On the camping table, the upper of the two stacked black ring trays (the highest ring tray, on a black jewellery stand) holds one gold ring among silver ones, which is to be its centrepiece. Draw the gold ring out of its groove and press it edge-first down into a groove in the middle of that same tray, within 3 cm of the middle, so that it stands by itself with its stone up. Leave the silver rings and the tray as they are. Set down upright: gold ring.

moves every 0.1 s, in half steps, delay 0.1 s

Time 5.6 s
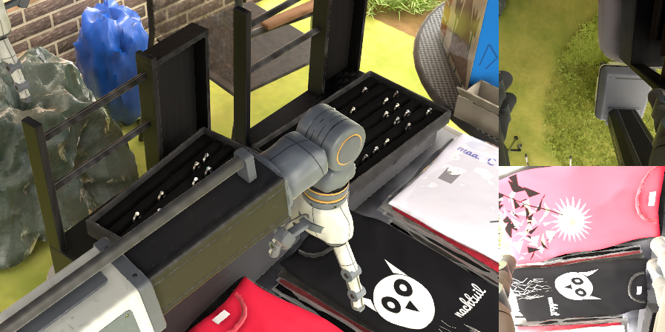C540 R526706443500600500429500570126t500425646i512574647m488574647e507649426 L396684532500600500570500429126t500575645i512426647m488426647e389631510

R498498499 L498498499
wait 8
R497496500t500501500i500499500m500499500
R487498510503502497500t500509500i500491500m500491500
R471500525507504495500t500512500i500488500m500488500
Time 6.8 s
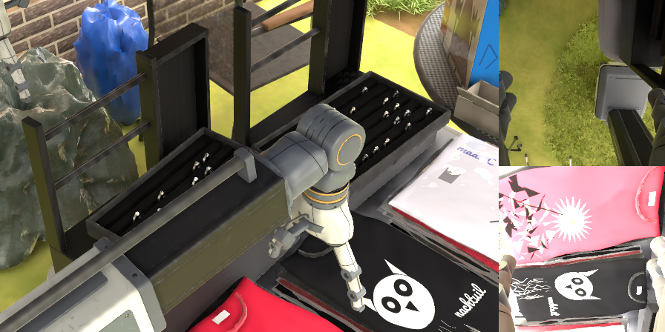C540 R526706443500600500429500570126t500425646i512573647m488573647e507649426 L396684532500600500570500429126t500575645i512426647m488426647e389631509

R451502542508504494500t500511500i500489500m500489500
R438502557509506492500t500508499i500490499m500490499
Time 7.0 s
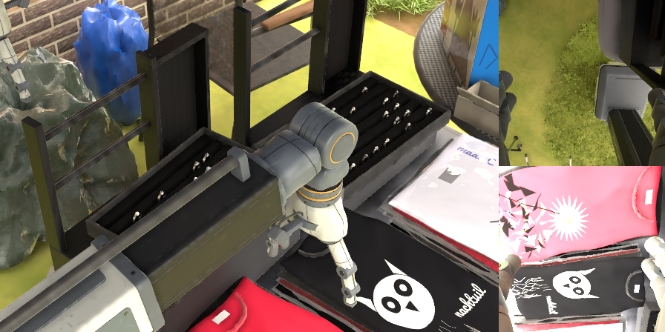C540 R523706446502600502430500571116t500433646i512566647m488566647e504649427 L397684532500600500570500429126t500575645i512426647m488426647e389631509

R426502568512508489500t500507500i500489500m500489500
R418502575513508488500t500506500i500489500m500489500
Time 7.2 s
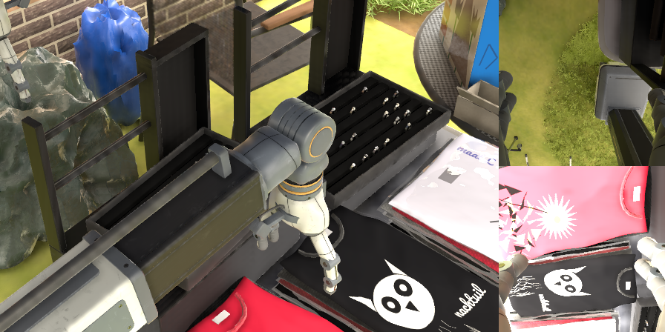C540 R517706451504600504431500573105t500438646i512560647m488560647e498650430 L396684532500600500570500429126t500575645i512426647m488426647e389631509

R417502576515508489500t500506500i500488500m500488500
R418502577516508490500t500507500i500489497m500489497
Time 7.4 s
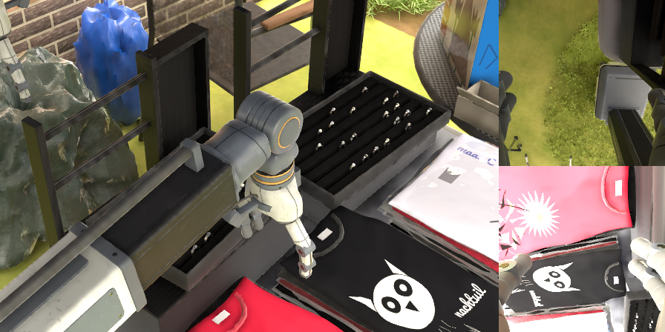C540 R510707459509599509433500575094t500442646i512553647m488553647e489651434 L396684532500600500570500429126t500575645i512426647m488426647e389631509

R418502577516510490500t500508500i500489493m500489493
R415504578515508492500t500508500i500488487m500488487
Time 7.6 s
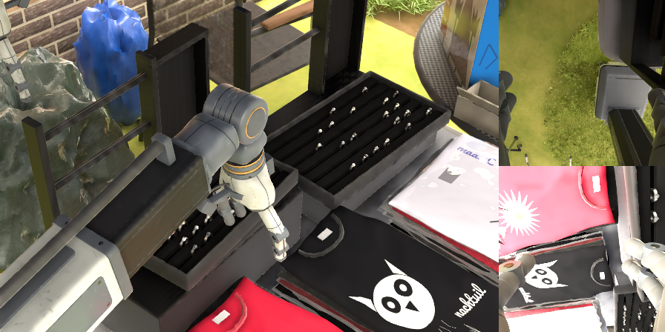C540 R502707467513598513436498576084t500446646i512546646m488546646e480652438 L396684532500600500570500429126t500575645i512426647m488426647e389631509

R418506577512508495500t500508497i500488486m500488486
R418508577508508499500t500509494i500489490m500489490
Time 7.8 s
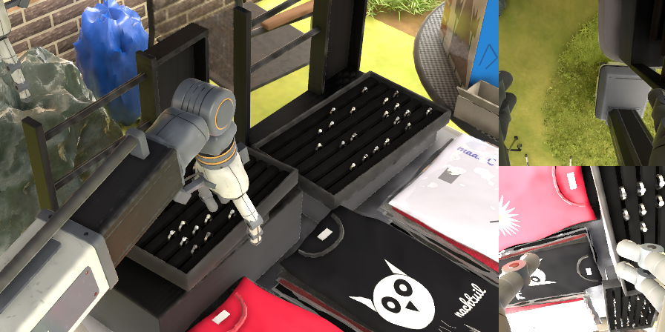C540 R493708475517597518438496578071t500450646i512538640m488538640e471653442 L396684532500600500570500429126t500575645i512426647m488426647e389631509

R421514577506508502500t500509491i500490495m500490495 L500496497
R422524576505508504500t500510488i500490499m500490499
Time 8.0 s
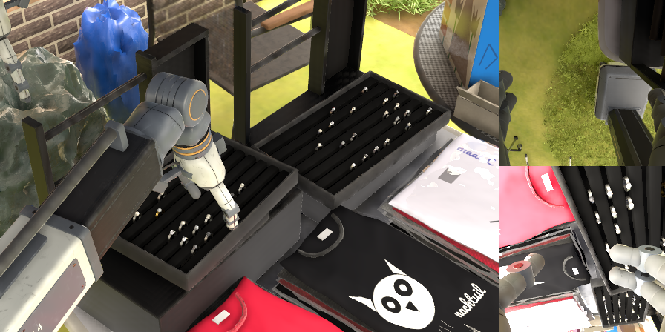C540 R485709483518596520440494580058t500456643i512531632m488531632e464654448 L396684532500600500570500429126t500575645i512426647m488426647e389631509

R430540569505508504500t500511489i500488500m500488500
R437550562505508504500t500510492i500489500m500489500
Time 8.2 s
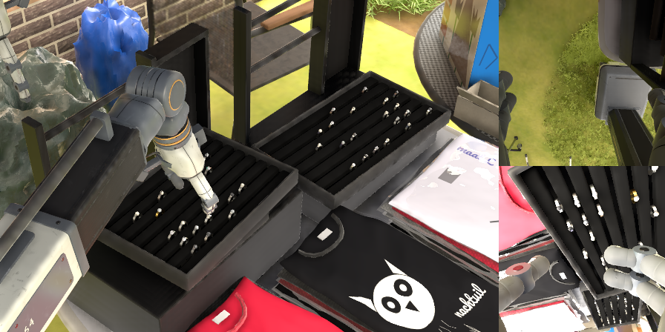C540 R477711491518596521443493582046t500462637i512526631m488526631e458656454 L396684532500600500570500429126t500575645i512426647m488426647e389631509

R449552551505506504500t500508497i500495500m500495500
R458548540503504503500t500506499i500496500m500496500
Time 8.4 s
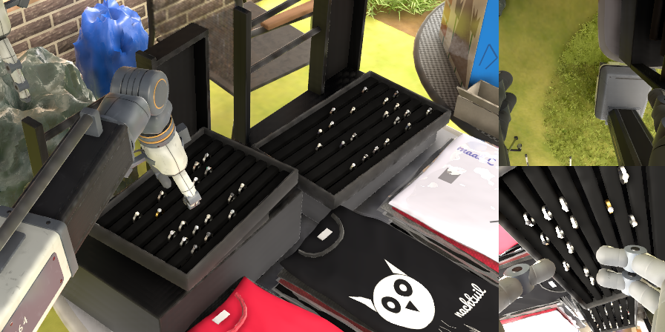C540 R471716498517596522445491583033t500469630i512519631m488519631e453660460 L396684532500600500570500429126t500575645i512426647m488426647e389631509

R468538528503504503500t500505500
R476526519t500508500
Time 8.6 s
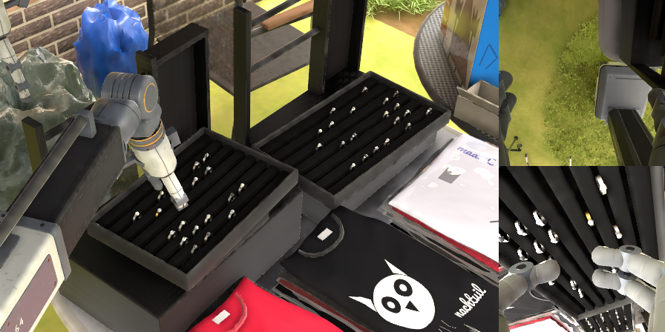C540 R467722502516596522447490584026t500473630i512516631m488516631e450664464 L396684532500600500570500429126t500575645i512426647m488426647e389631509

R488512508
Rt500506500
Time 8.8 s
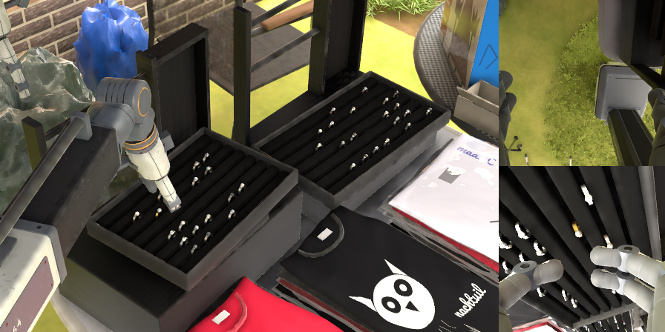C540 R464725504516596523448489584022t500476630i512515631m488515631e448667466 L396684532500600500570500429126t500575645i512426647m488426647e389631509

Rt500505500
Rt500502499i500498499m500498499
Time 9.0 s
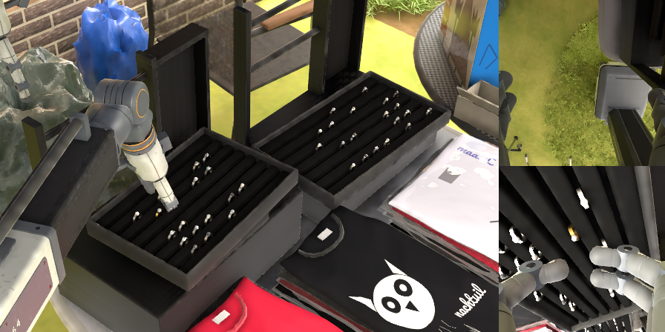C540 R463726505516596523448489584017t500480630i512515631m488515631e448668466 L396684532500600500570500429126t500575645i512426647m488426647e389631509

Rt500502500i500500499m500500499
hold
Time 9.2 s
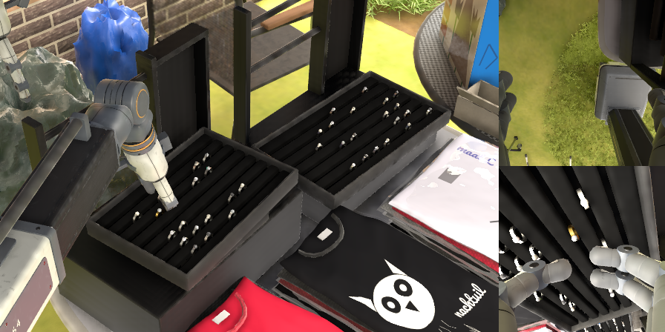C540 R463725505516596523448489584015t500483630i512515631m488515631e448668466 L396684532500600500570500429126t500575645i512426647m488426647e389631509

Ri500501500m500501500
R501494496
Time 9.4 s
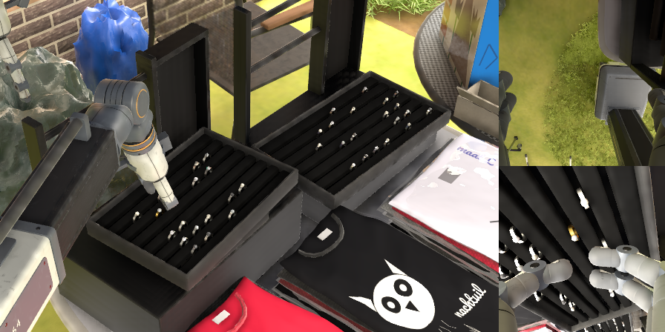C540 R463725505516596523448489584014t500483630i512514630m488514630e448668466 L396684532500600500570500429126t500575645i512426647m488426647e389631509

hold
hold
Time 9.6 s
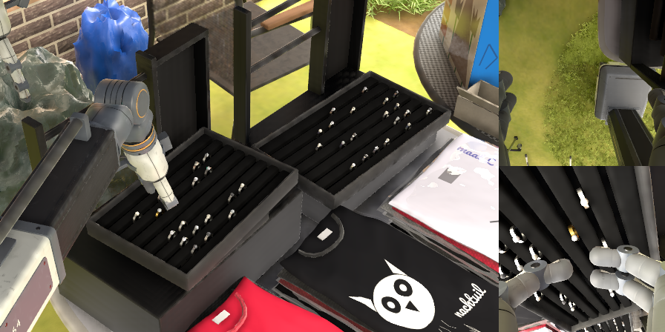C540 R463725505516596523448489584014t500483630i512515630m488515630e448667466 L396684532500600500570500429126t500575645i512426647m488426647e389631509

hold
R500514497
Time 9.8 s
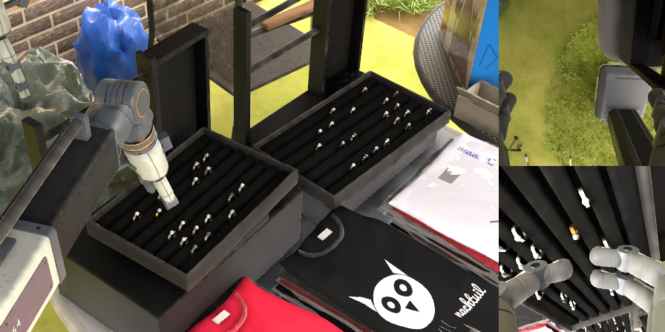C540 R464725505516596523448489584014t500483630i512515630m488515630e448667466 L396684532500600500570500429126t500575645i512426647m488426647e389631509

R501532496
R501542496499500502500
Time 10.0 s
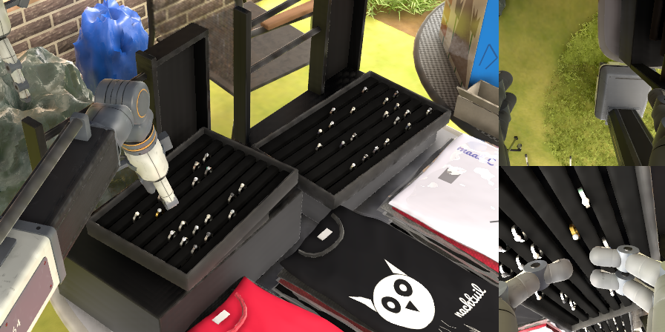C540 R464726505516596523448489584014t500483630i512515630m488515630e448668466 L396684532500600500570500429126t500575645i512426647m488426647e389631509

R501538496
R500530497
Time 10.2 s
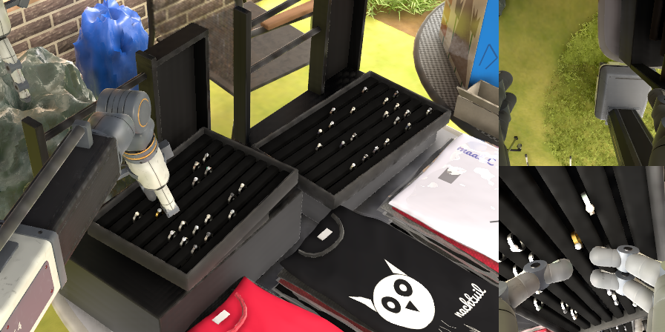C540 R464730504516596522448489584014t500483630i512515630m488515630e448672466 L396684532500600500570500429126t500575645i512426647m488426647e389631509

R500520497
R500510497
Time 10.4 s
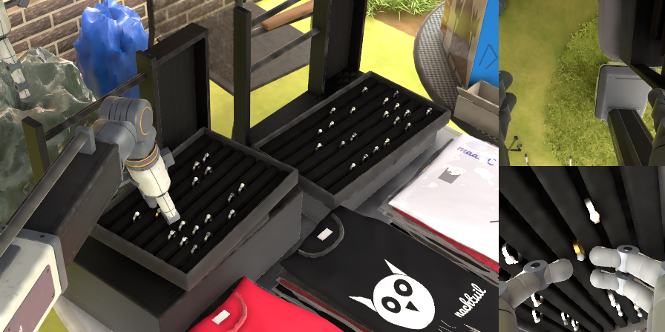C540 R464734504515596522448489584014t500483630i512515630m488515630e448674466 L396684532500600500570500429126t500575645i512426647m488426647e389631509

hold
hold
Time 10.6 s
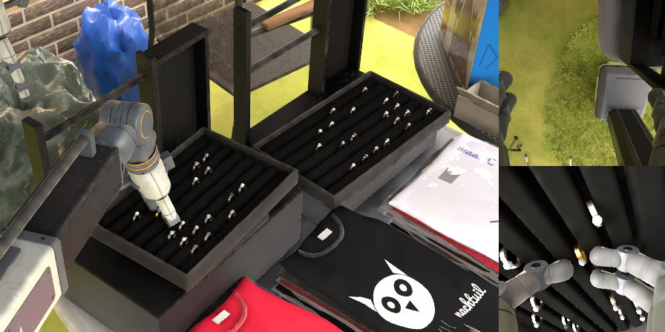C540 R464735504515596522448489584014t500484629i512515630m488515630e448675466 L396684532500600500570500429126t500575645i512426647m488426647e389631509

Rt500504501i500496501m500496501
hold
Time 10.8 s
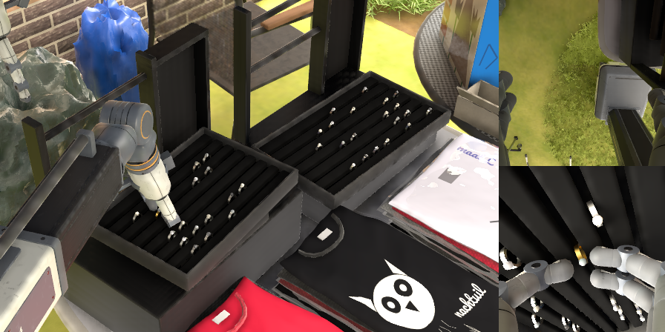C540 R464735504515596522448489584014t500484629i512515630m488515630e448675466 L396684532500600500570500429126t500575645i512426647m488426647e389631509

Rm500495500
Rt500504500i500495500m500494499
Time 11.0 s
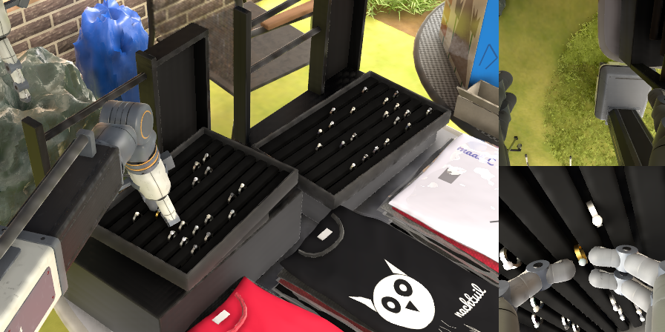C540 R464735504515596522448489584009t500487629i512513630m488513631e448675466 L396684532500600500570500429126t500575645i512426647m488426647e389631509

Rm500494499
Rt500503500i500496501m500495500
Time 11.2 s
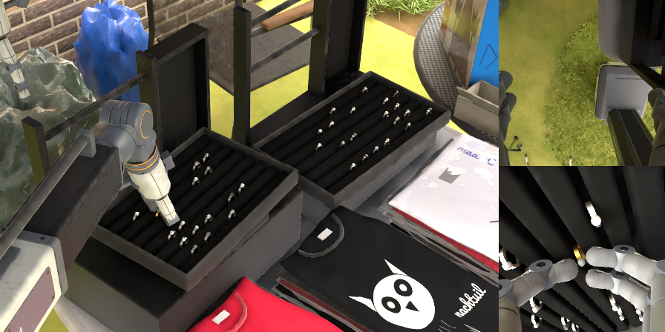C540 R464735504515596522448489584005t500488629i512511630m488510631e448675466 L396684532500600500570500429126t500575645i512426647m488426647e389631509

Rt500503500i500496501m500496500
Rt500504500i500496501
